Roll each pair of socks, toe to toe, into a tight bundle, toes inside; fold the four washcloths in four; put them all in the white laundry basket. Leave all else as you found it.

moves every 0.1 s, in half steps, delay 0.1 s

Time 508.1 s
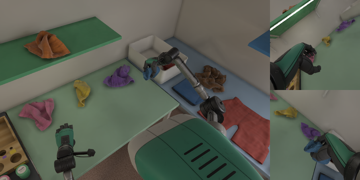C546 R539696470500600499435501576018t515530625i521563625m504564625r487558622l472560609e611685403 L441722377487587548524550416049t515485624i521421625m504420625r487420622l472418609e480737268

hold
hold
hold
hold
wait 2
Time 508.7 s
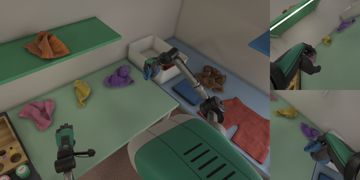C546 R539696470500600499435501576018t515530625i521563625m504564625r487558622l472560609e611685403 L441722377487587548523550416049t515485624i521421625m504420625r487420622l472418609e480737268

R500498500 L500498500501502501500
L503496503501504501500
L508494506503508503500
L515490510507512504500
L518484513508516506500
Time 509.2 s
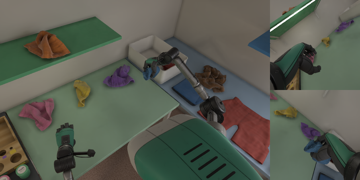C546 R539695470500600499435501576018t515530625i521563625m504564625r487558622l472560609e611685403 L442721377488586549520551416049t515485624i521421625m504420625r487420622l472418609e479737268

L522480515511520509500e493498504
L528474518515522510500e493498504
L530470521518526511500e489496502
L533462521522528512500e484494501
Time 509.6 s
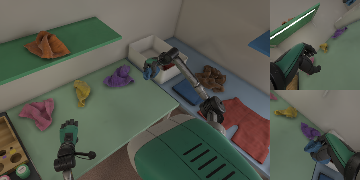C546 R539695470500600499435501576018t515530625i521563625m504564625r487558622l472560609e611685403 L447717381490581557505558419049t515485624i521421625m504420625r487420622l472418609e478736268

L535458520525528512500e484494501
L533454518528526512500
L531446515534524512500
L528442512535522511500
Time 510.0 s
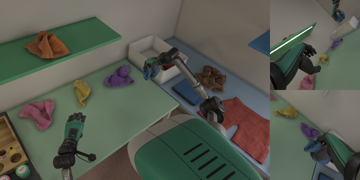C546 R539695470500600499435501576018t515530625i521563625m504564625r487558622l472560609e611685403 L454708386496569572483571431049t515485624i521421625m504420625r487420622l472418609e474735269

L522438509536520510500e475490499
L515436508539516507500e470488498
L507436504541510506500e475490496
L499434501540504501500e477490499
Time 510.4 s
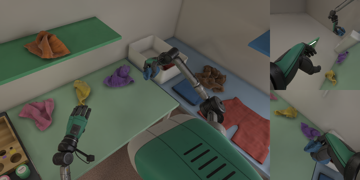C546 R539695470500600499435501576018t515530625i521563625m504564625r487558622l472560609e611685403 L459694390503547588468584456049t515485624i521421625m504420625r487420622l472418609e469733269

L487436501537498496500e477488499
L476442501534492493500e479488498
L466450499529486490500e482490498
L458460501522482485500e483490497
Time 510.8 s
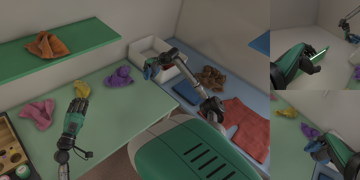C546 R539695470500600499435501576018t515530625i521563625m504564625r487558622l472560609e611685403 L457679390502521598469593481049t515485624i521421625m504420625r487420622l472418609e464730268

L452474504515480481500e482490498
L447488505508480479500e483490497
L446504509499478479500e485492495
L446516512492478480500
